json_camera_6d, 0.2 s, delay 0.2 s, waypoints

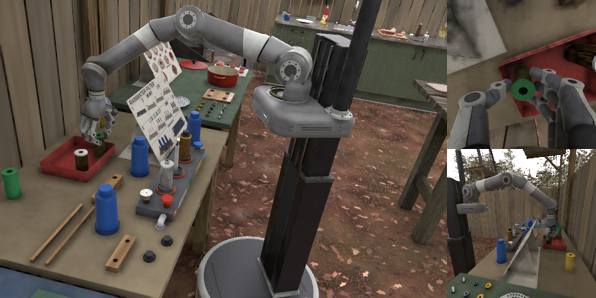R -507 -51 1455, -12 86 49, -55 35 -76, 41, tips 0 -31 176, 30 24 177, 0 34 178, -30 22 178. Base. Camera 813, 12 -87 -48
{"arm": {"position": [-0.507, -0.051, 1.455], "rotation": [0.827, 0.361, -0.430, -0.548, 0.351, -0.760], "gripper": 0.041, "thumb": [0.000, -0.031, 0.176], "index": [0.030, 0.024, 0.177], "middle": [0.000, 0.034, 0.178], "ring": [-0.030, 0.022, 0.178]}, "base": [0.000, 0.000, 0.000]}

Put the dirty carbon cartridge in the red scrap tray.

{"arm": {"position": [-0.505, -0.064, 1.448], "rotation": [0.829, 0.353, -0.434, -0.547, 0.347, -0.762], "gripper": 0.047, "thumb": [0.000, -0.034, 0.176], "index": [0.030, 0.028, 0.177], "middle": [0.000, 0.038, 0.179], "ring": [-0.030, 0.026, 0.178]}, "base": [0.000, 0.000, -0.001]}
